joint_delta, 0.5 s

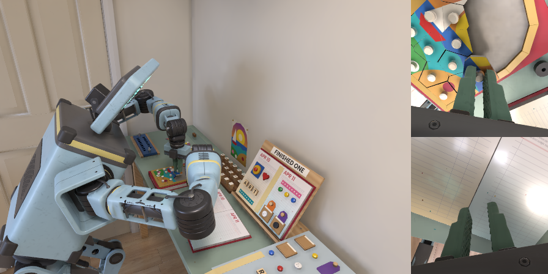R joints 137 55 -97 123 -81 89 -144, 438 -237 82, 0 0 -100, 51 -86 0, 21. L joints 137 21 -98 108 -78 83 -55, 444 40 74, 0 0 -100, 63 -78 0, 11. Torso joints 307. Base. Camera 63 -1037 769, 39 82 -42, 90 -43 1

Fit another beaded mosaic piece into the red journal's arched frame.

L487491493501481487509497
